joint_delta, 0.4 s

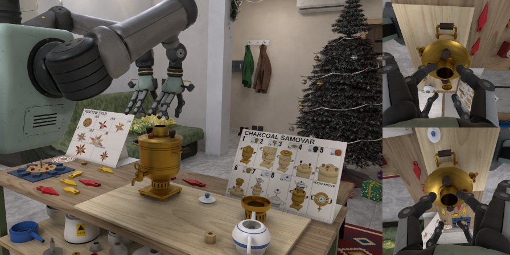R joints 119 10 -119 71 -71 36 -26, 627 -63 349, 1 9 -100, -100 5 -1, 39, tips 0 -29 145, 23 100 132, 0 28 147, -23 103 129. L joints 121 8 -124 71 -66 41 -29, 628 54 348, -1 -11 -99, 100 -5 0, 40, tips 0 30 145, 23 -100 131, 0 -28 146, -23 -100 131. Torso joints 790. Base. Camera -381 -818 536, 82 54 -19, 55 -83 1

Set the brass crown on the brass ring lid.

R506496499493493509494499t500500500i500503497m500500500r500500500 L507497499494494510495499t500500501i500497497m500500500r500497497 B500500500
